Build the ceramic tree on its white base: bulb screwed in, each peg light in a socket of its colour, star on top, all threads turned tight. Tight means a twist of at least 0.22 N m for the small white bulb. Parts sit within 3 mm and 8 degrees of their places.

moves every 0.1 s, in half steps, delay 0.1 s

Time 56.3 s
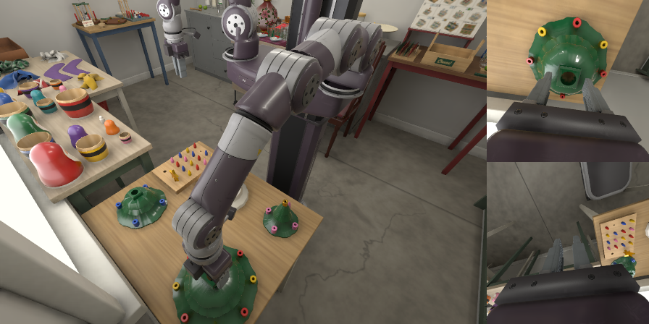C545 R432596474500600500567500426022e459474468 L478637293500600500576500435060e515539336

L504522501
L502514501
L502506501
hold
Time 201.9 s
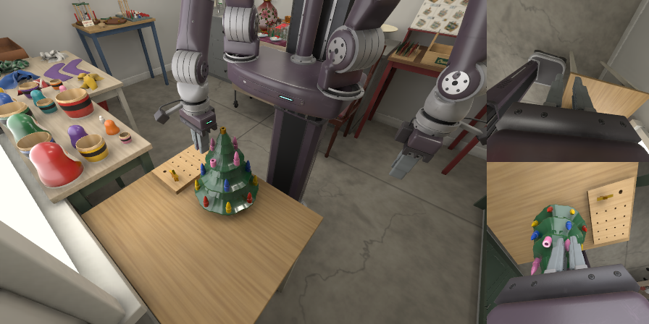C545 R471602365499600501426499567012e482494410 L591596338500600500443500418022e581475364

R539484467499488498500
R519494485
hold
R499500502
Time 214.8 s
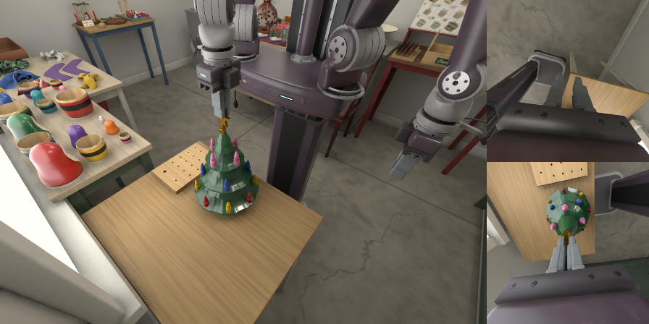C545 R483578369500600500563500577007e490478425 L591596338500600500443500418022e581475364

R499500504500500500517
hold
hold
hold
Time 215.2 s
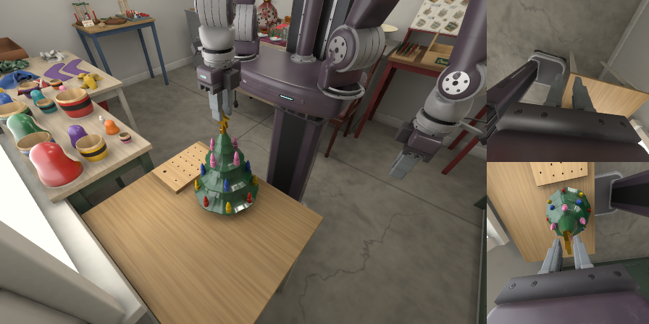C545 R483578369500600500563500577024e490478425 L591596338500600500443500418022e581475364

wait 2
R499478504
R498452506
R492430512
R484422527
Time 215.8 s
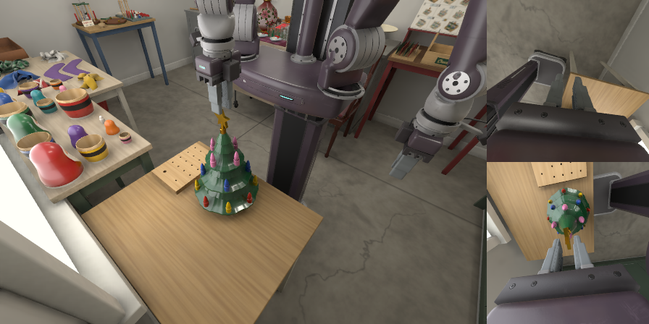C545 R483569370500600500563500577024e490475429 L591596338500600500443500418022e581475364

R465442554
R448472579500500500540
R440500591500500500540
R437520594502500501540
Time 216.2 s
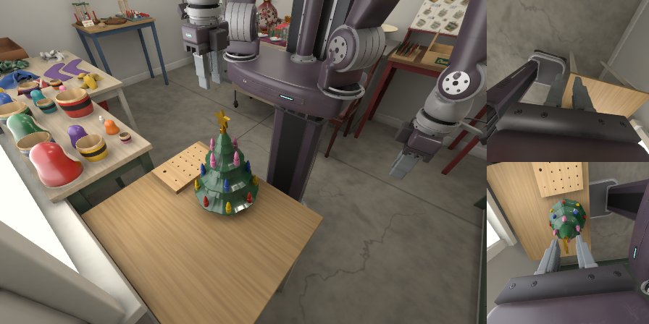C545 R475561382500600499563501577048e490471440 L591596338500600500443500418022e581475364

R437528594502500501531
R438528592
R440530593
R440530593
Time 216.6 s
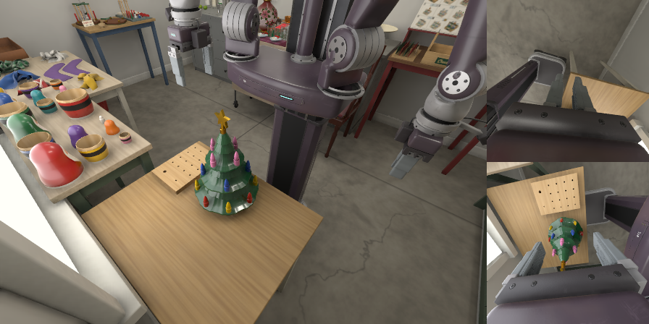C545 R460568404501600499563500577094e490470452 L591596338500600500443500417022e581475364

R437530594503500503500
R437530594
R440530593
R443528590
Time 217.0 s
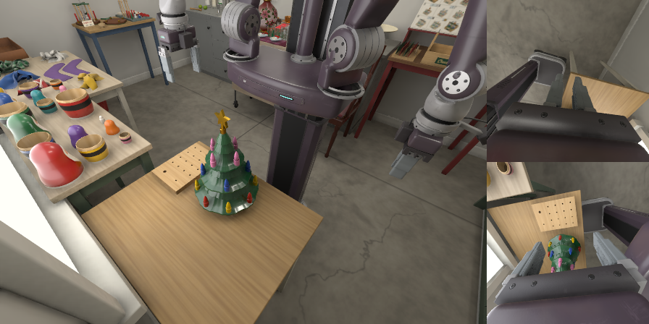C545 R447574423501600499563501577094e489470454 L591596338500600500443500418022e581475364

R454522572
R467516551
R481508528
hold
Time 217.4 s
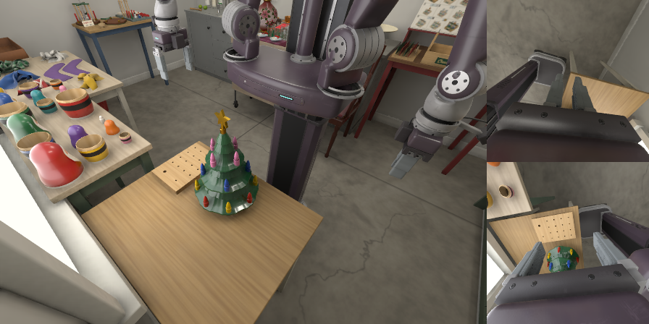C545 R440578435500600499563500577094e485471454 L591596338500600500443500418022e581475364

hold
hold
hold
hold
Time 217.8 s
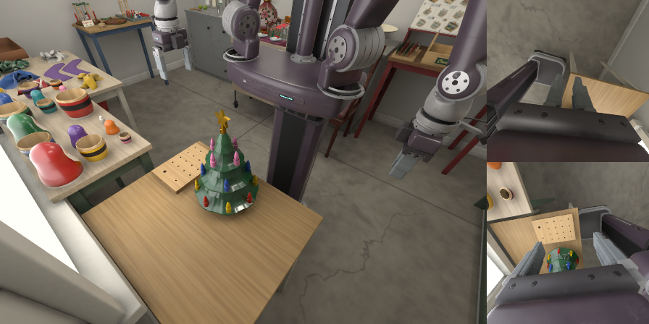C545 R440578435500600500563500577094e485471454 L591596338500600500443500418022e581475364

R498500499
hold
hold
R499500502
hold
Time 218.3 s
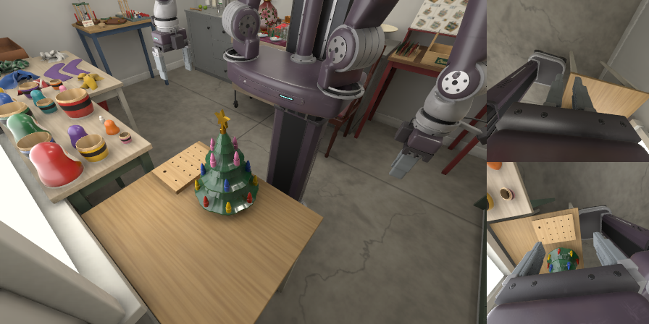C545 R440578434500600500563500577094e485471454 L591596338500600500443500418022e581475364

hold
hold
hold
hold
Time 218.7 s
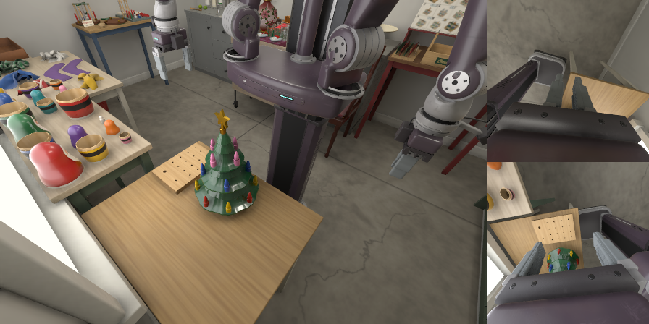C545 R440578435500600500563500577094e485471454 L591596338500600500443500418022e581475364

hold
hold
hold
hold
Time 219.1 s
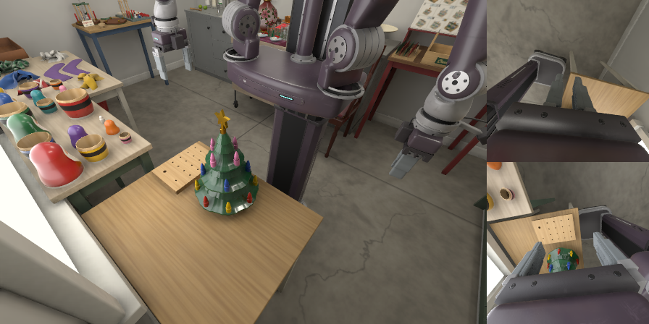C545 R440578435500600500563500577094e485471454 L591596338500600500443500418022e581475364

done
